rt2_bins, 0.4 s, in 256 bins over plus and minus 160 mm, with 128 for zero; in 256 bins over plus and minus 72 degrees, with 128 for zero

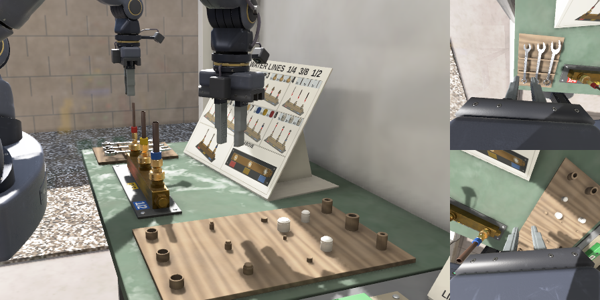R 499 -57 931, -1 0 -100, 57 -82 0, 27. L 409 492 949, -1 0 -100, 0 -100 0, 24. Base. Camera 195 -843 1131, 34 91 -26, 94 -35 1

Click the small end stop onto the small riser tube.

0 180 87 88 128 128 125 193 128 128 128 128 128 128 199 128 128 128
